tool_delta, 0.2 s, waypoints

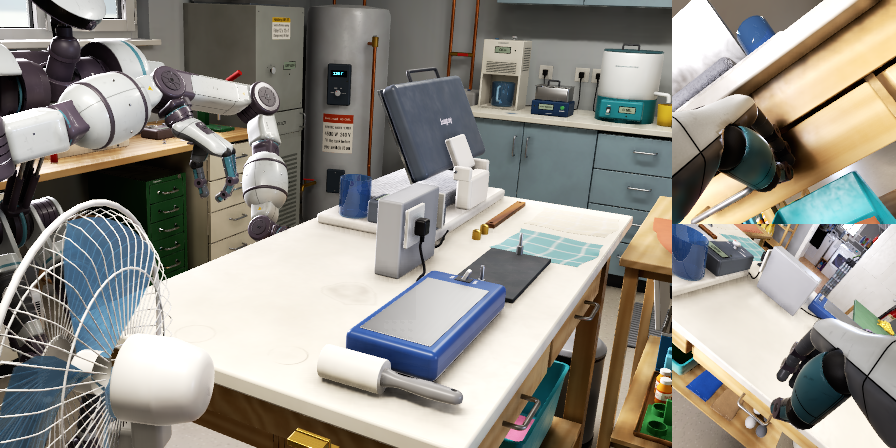R -264 397 1585, 0 100 0, 94 0 -34, 26, tips 21 35 153, 29 81 155, 6 81 155. L 10 693 1936, 67 64 -38, -55 77 32, 0, tips 21 -50 153, 30 -65 154, 6 -61 153. Base. Camera 1417, 1 28 96, 100 -4 0

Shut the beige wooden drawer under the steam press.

R500500500t500500500i501500500m500500501 L502494508500500500500t501498499i500502500m500498501 B500500500
